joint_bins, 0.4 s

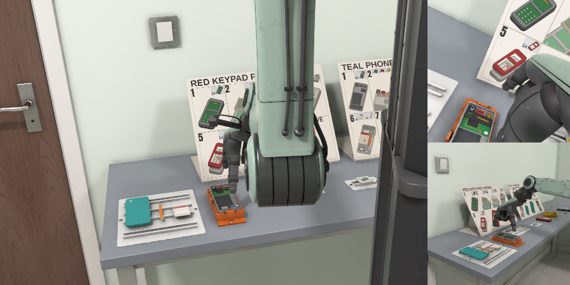R joints 76 -10 105 16 -60 -6, 260 -394 871, 19 7 -98, 35 -94 0, 82, tips 19 -13 148, 20 125 148, 8 52 89, -13 48 79. Torso joints 790. Base. Camera 8 562 1350, 27 -89 -37, -96 -26 -6

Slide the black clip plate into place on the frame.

128 128 128 128 128 128 149 128 136 129 128 116 129 128 128 128 128 128 128 128 128 128 128
